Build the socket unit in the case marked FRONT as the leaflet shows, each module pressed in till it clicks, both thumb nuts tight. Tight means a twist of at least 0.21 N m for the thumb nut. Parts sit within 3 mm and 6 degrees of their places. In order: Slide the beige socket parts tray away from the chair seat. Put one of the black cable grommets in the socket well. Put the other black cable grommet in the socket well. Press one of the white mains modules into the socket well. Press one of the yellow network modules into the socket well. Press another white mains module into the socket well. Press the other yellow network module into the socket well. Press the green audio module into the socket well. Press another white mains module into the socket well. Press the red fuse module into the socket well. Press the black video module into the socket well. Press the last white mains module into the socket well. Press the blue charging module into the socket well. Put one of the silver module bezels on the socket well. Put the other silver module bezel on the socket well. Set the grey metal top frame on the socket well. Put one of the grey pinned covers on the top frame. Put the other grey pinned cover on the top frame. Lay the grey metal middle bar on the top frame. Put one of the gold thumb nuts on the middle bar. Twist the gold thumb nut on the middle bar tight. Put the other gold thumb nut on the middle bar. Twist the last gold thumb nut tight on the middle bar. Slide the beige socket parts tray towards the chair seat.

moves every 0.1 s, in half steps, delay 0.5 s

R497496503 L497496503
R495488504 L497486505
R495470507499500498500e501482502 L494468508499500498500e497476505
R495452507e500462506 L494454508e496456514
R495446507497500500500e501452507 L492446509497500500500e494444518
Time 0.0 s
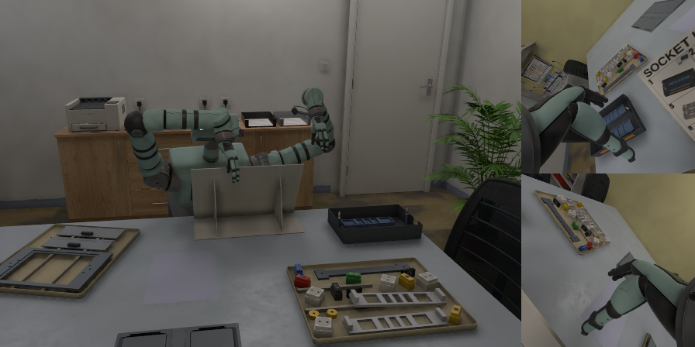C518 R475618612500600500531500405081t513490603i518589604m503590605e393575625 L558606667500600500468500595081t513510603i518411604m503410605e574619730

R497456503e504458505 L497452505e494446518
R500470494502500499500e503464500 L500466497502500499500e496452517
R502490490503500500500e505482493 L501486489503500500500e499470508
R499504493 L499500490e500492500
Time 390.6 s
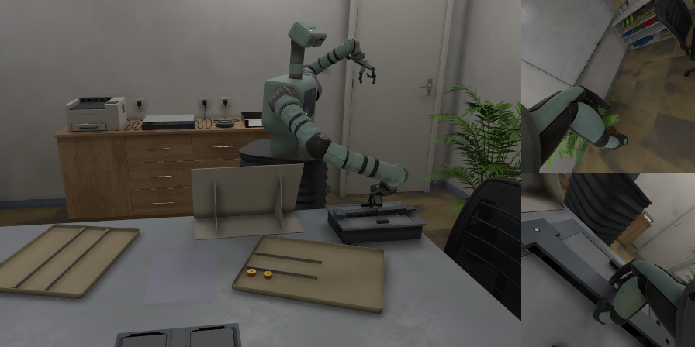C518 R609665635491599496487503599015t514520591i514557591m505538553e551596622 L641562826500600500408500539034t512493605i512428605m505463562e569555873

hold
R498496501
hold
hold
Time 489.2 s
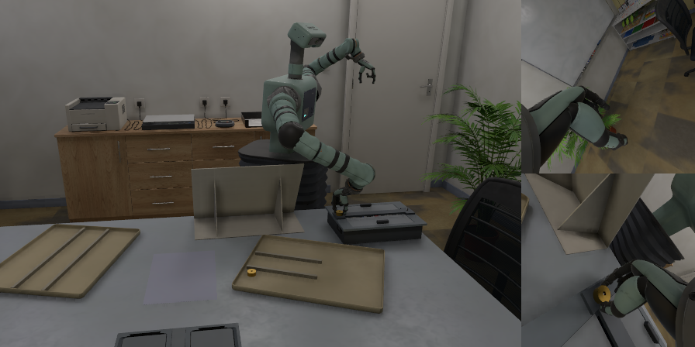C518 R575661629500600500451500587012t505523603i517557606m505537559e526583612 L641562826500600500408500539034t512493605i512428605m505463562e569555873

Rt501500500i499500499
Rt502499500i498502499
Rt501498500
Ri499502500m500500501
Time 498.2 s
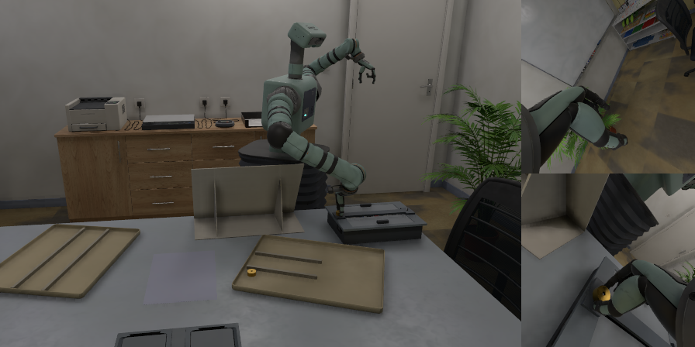C518 R575661630499600500495500600014t513520605i512556606m505536562e517583612 L641562826500600500408500539034t512493605i512428605m505463562e569555873

hold
R497502500m500500497
hold
R499500498
hold
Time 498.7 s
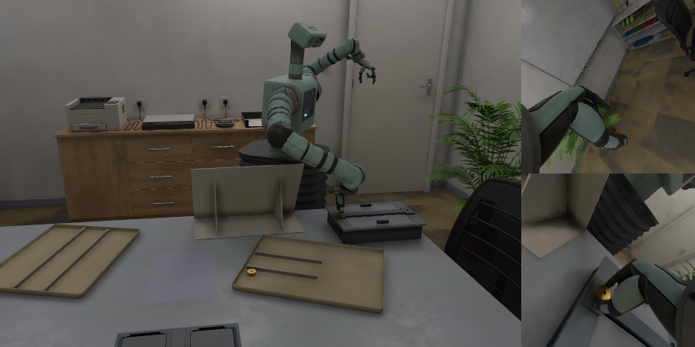C518 R575661629499600500495500600012t513521604i513555605m506537558e517583612 L641562826500600500408500539034t512493605i512428605m505463562e569555873

Rm500501499
hold
hold
hold
hold
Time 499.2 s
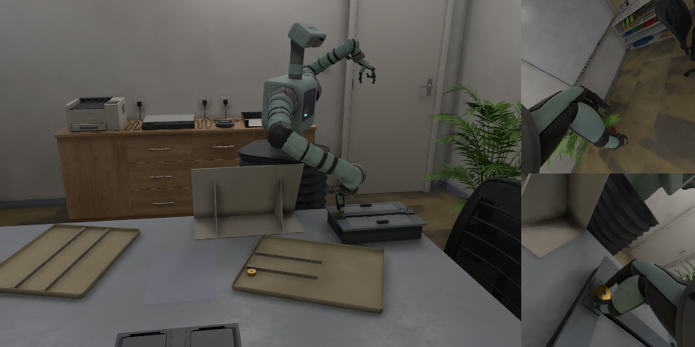C518 R575661629499600500495500600012t513522604i513555605m506537554e517583612 L641562826500600500408500539034t512493605i512428605m505463562e569555873

hold
R497502500500508500500
R497500500500514500500
R499500498500516500500
R499500498500516500500
R497500500499518498500
R499500498499518498500
R499500498500516500500
R500500500500516500500
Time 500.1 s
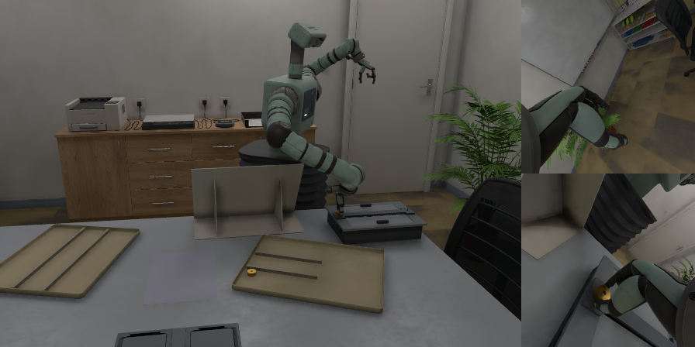C518 R575661629499600500500500600012t513522604i513555605m506538553e515583612 L641562826500600500408500539034t512493605i512428605m505463562e569555873

R500500500500516500500t506517495m500500499
hold
hold
Rt507515496i501486496
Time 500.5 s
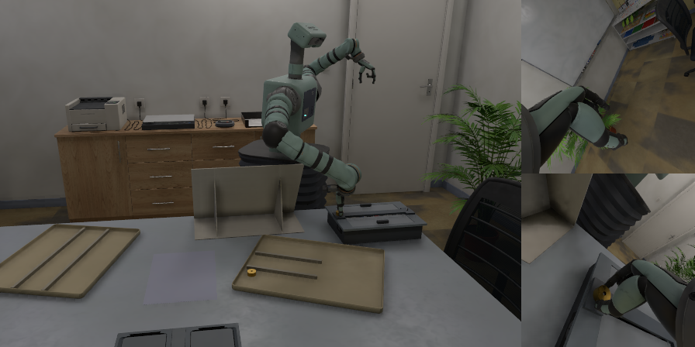C518 R575661629500600500513500599012t511522604i513555605m506538553e512583612 L641562826500600500408500539034t512493605i512428605m505463562e569555873

Rt503507499i500494499
Rt500499500i500501500
hold
Rt500499500i500502500
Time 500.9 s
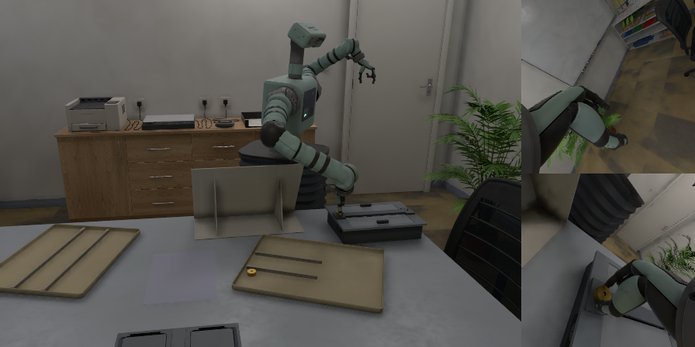C518 R575661630500600500522500598012t510522604i514554605m506538553e510582613 L641562826500600500408500539034t512493605i512428605m505463562e569555873

Rt500498500i500502500
Rt500497500i500504500
Rt500497500
Rt500497500i500504500
R499500498t500497500
Rt500497500
Rt501497500
hold
Ri500502501
Rt504499501i499503501m500500502
R500498500t503504500i499498500m500499509
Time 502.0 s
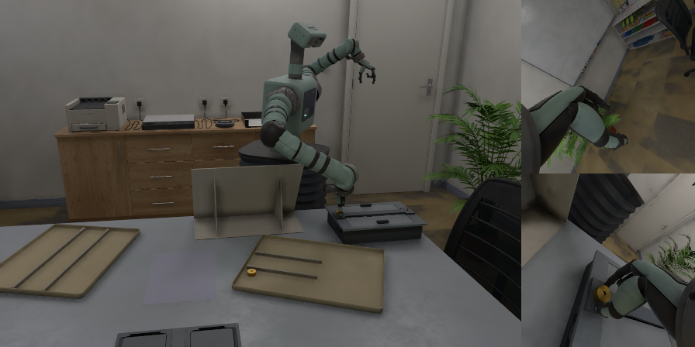C518 R575662629500600500522500597018t509518604i514559605m506537553e510582613 L641562826500600500408500539034t512493605i512428605m505463562e569555873

R499496498i500499500
R497494500t501502500i500501500
R497494500500480500500t500498500i499504500m499500503
R497496500500450500500t500496500i499505500
R500498500500434500500
R501498502500432500500
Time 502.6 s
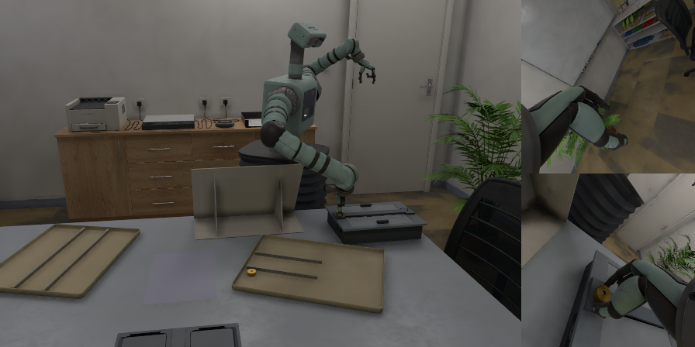C518 R575661629500600500522500597019t512517604i513559605m506536557e511582613 L641562826500600500408500539034t512493605i512428605m505463562e569555873

R500496500500452500500
hold
R498496501498496501500
hold
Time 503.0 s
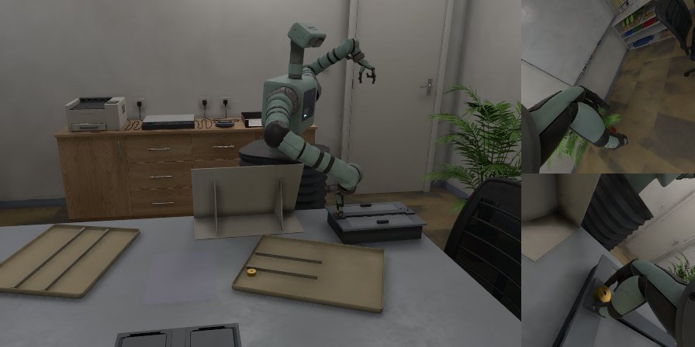C518 R575661629500600500498500600021t512516604i513563605m505536562e514583612 L641562826500600500408500539034t512493605i512428605m505463562e569555873

R497498500t500501500i500499500
R500498497t500505500i500495500
R500498494
R502498496i500495500
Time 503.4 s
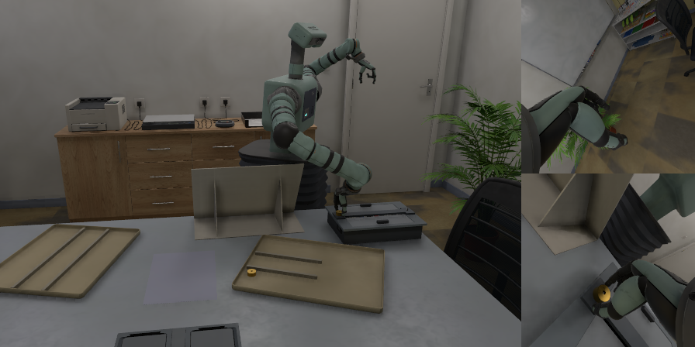C518 R575661629500600500471500596022t512515604i512564605m505536562e521583612 L641562826500600500408500539034t512493605i512428605m505463562e569555873

Rt500504500i501500500
R499498498i500499500
hold
Rt500503501i500499500
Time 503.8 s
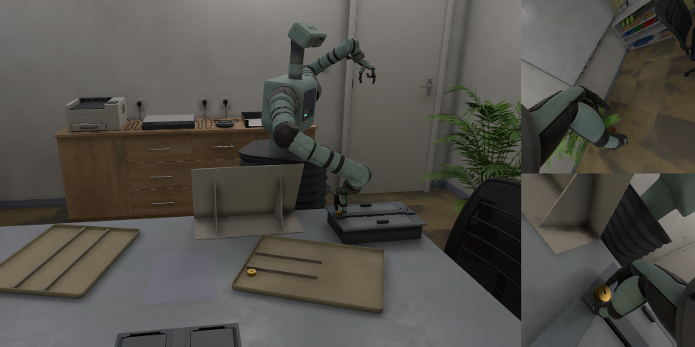C518 R575661629499600500471500596019t513517604i513562605m505536562e522583612 L641562826500600500408500539034t512493605i512428605m505463562e569555873

hold
Rt500504500
Rt500505500
Rt500506500
R497498500500510500500t500503499i500496499
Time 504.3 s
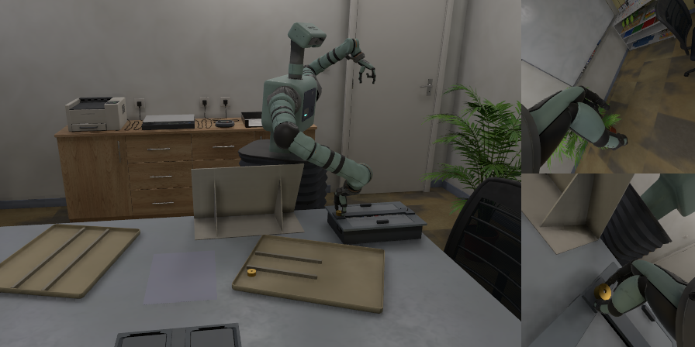C518 R575661628500600500471500596015t513522604i513563606m505536562e522583612 L641562826500600500408500539034t512493605i512428605m505463562e569555873

R497498500500526500500t502520492i502478494m500500499
R497498500502534499500t505532484i505465486m501500497
R497496500502536499500t506534482i506464484
R496496501500534500500t508536479i507462481m500500497
R496496501499530498500t509539475i508460477m500500497
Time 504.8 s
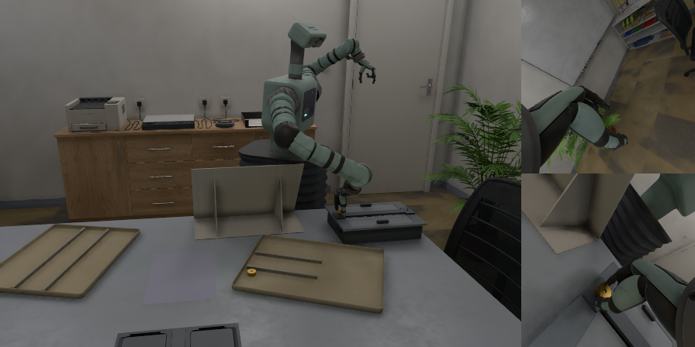C518 R575661628500600500471500596012t513525605i513563606m505536562e522583612 L641562826500600500408500539034t512493605i512428605m505463562e569555873

R494496500500528500500t511539474i508460477
R494496500500526500500t513537475m500500497
R493496498500522500500
R492496499500516500500
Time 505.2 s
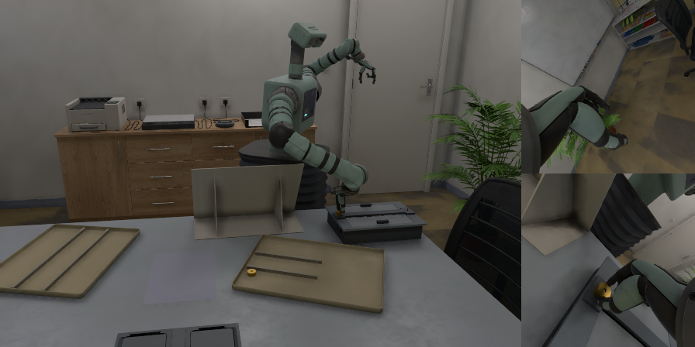C518 R575661628500600501493499600007t510528604i512560605m505536560e517583612 L641562826500600500408500539034t512493605i512428605m505463562e569555873

R492496499500510500500t517533478m500500498
hold
hold
Rt513524488i503472488
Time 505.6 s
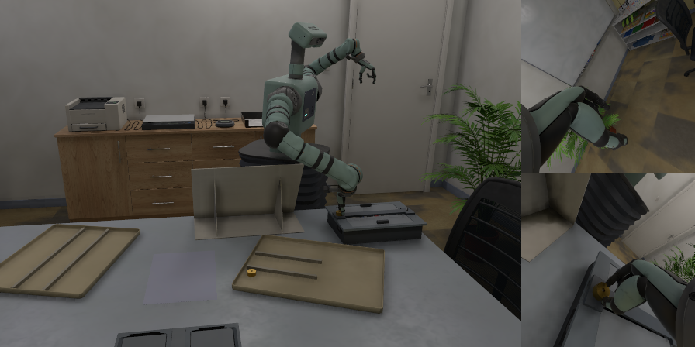C518 R576661628500600500515500599002t504532602i514558605m505536557e512583612 L642562826500600500408500539034t512493605i512428605m505463562e569555873

R493494498t503506498i500493498m500500501
Rt500499500i500501500
Rt500499500i499501500
Rt501498500i500501500
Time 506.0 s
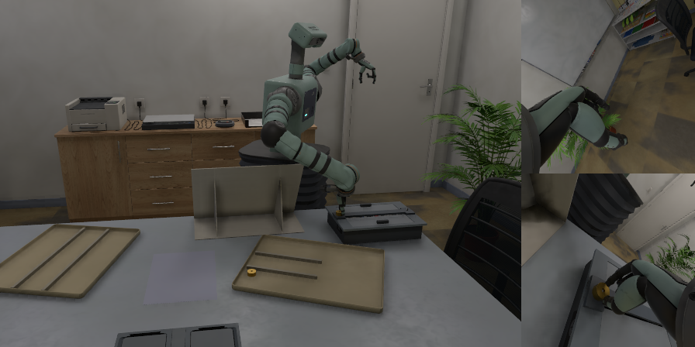C518 R576661628500600501523499597001t503533601i514558605m505536554e511582612 L641562826500600500408500539034t512493605i512428605m505463562e569555873

Rt502498500i500501500
Rt504490501i500506500m500500502
Rt509483502i500508500m500500504
Rt511482502i499508500m500500505
Rt507490502i499503500m500500505
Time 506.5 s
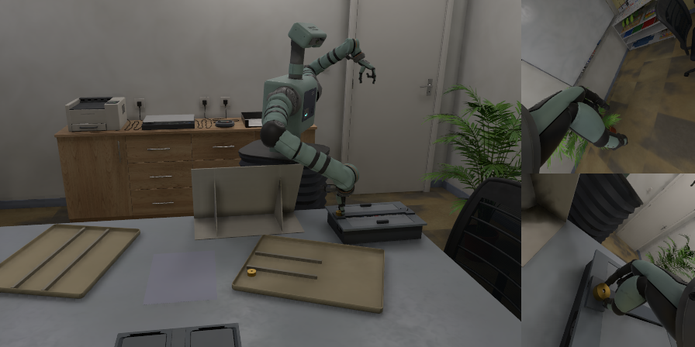C518 R575661628500600501523499597005t502531601i514561605m505536555e510582612 L641562826500600500408500539034t512493605i512428605m505463562e569555873

R498496501499494498500t504498501i499496500m500501504
R498498504499460498500t501502501
R498498507500432500500i500495500
R500496506501450502500t500506500i500496500
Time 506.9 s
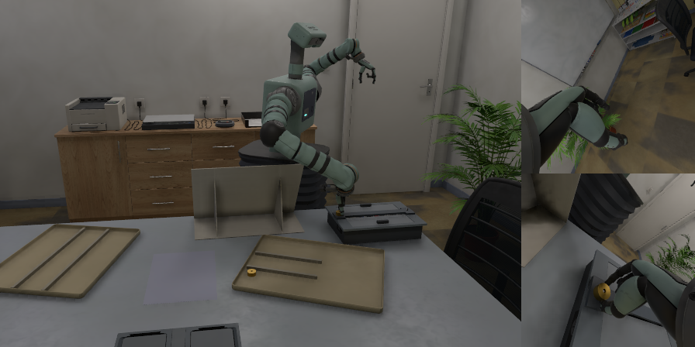C518 R575661628500600500523500597015t505523602i514566605m505536556e510582612 L641562826500600500408500539034t512493605i512428605m505463562e569555873

Rt501519496i502484497m500500498
R498498501t500504499i500496499m500499500
Rt500496500i500502500
Rt499492501i499505501
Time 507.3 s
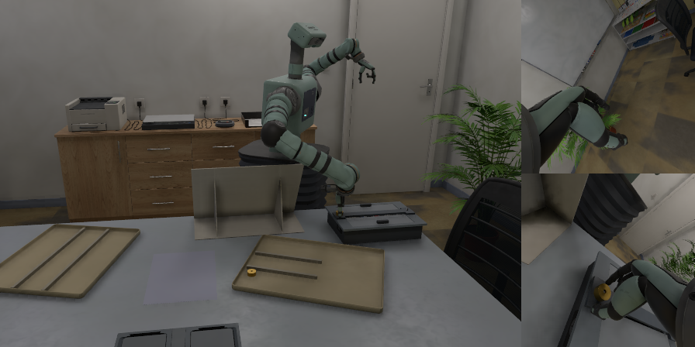C518 R575661628500600500510500600025t513514604i513566605m505537562e513582612 L641562826500600500408500539034t512493605i512428605m505463562e569555873

Ri499504501m500500501
Rt500504501i500497501
Rt500506500i500495500
R500496500i500494500
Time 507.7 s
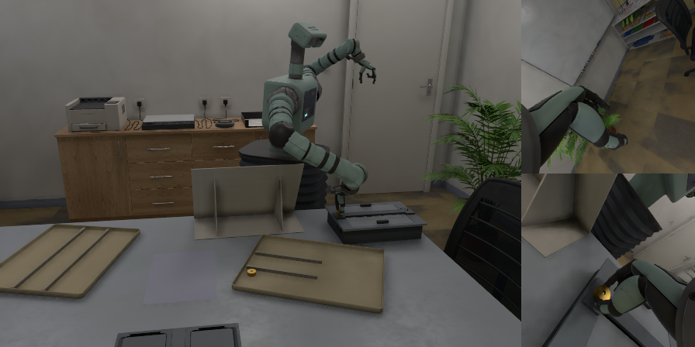C518 R575661629500600501488499599013t513522604i513559604m505537561e518583612 L641562826500600500408500539034t512493605i512428605m505463562e569555873

Rt500506500i500493500
Ri500499500
Rt500507498i501491498
Rt502524491i504475490m500500498
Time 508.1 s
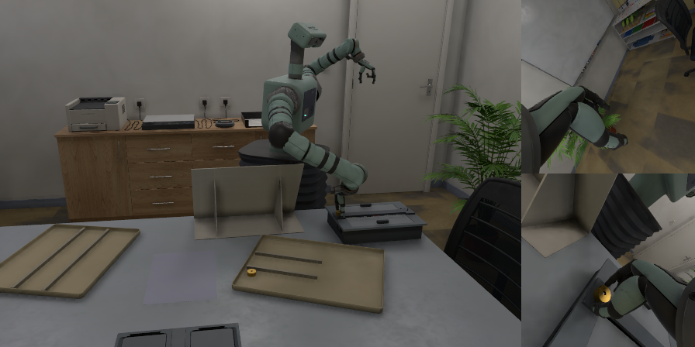C518 R575661629500600501488499599021t512516605i512563605m505536562e518583612 L641562826500600500408500539034t512493605i512428605m505463562e569555873

Rt505538480i507461479m500500497
Rt506542476i509459474
R498498501t505541475i509458473m500500497
Rm500500497
hold
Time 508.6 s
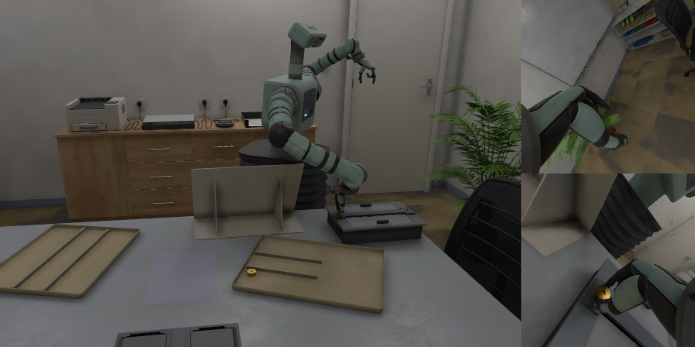C518 R575661629500600501488499599012t513522605i513558606m505536562e518583612 L641562826500600500408500539034t512493605i512428605m505463562e569555873

Rm500500497
hold
hold
Rt503540476m500500498
hold
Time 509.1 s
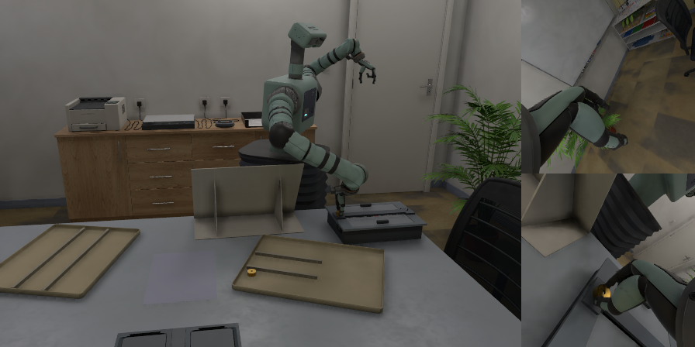C518 R575661629500600501488499599009t515525604i512557605m506536558e518583612 L641562826500600500408500539034t512493605i512428605m505463562e569555873

hold
R496498501499514498500m500501498
R496498501499530498500
R496498501500536500500
R497498503500536500500
R497498503500532500500
R498498501500528500500t508537480i507461477
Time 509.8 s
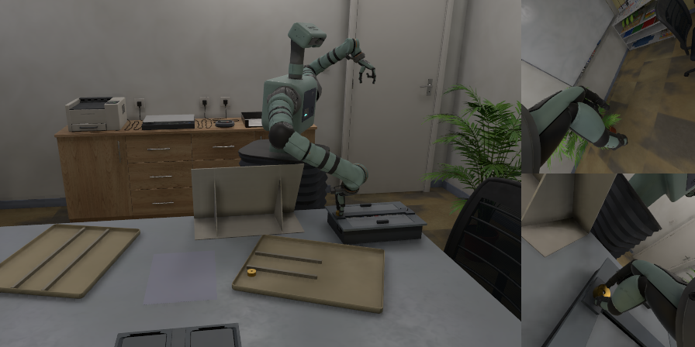C518 R575661629500600501488499599009t515525604i512557605m506536554e518583612 L641562826500600500408500539034t512493605i512428605m505463562e569555873

R498498501500526500500t511540476i508458473
R501496502499524498500t512536480i507461477
R501496502500518500500t512531485i505466483m500501499
R500498500500514500500t512525490i503473488
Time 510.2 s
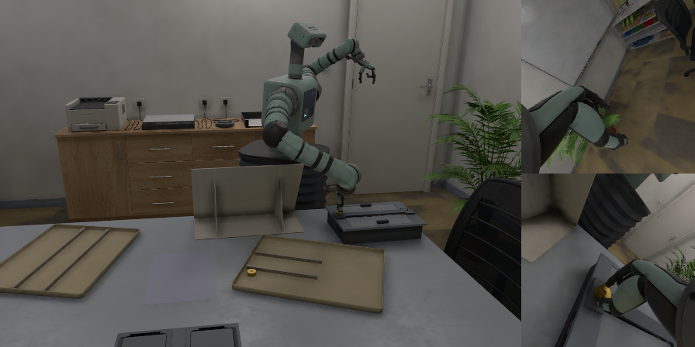C518 R574661629500600500513500599009t509525604i513557605m506537553e512582612 L641562826500600500408500539034t512493605i512428605m505463562e569555873

hold
Rt514531486i504469485
Rt514535483i504466482m500500501
Rt515538479i505463478
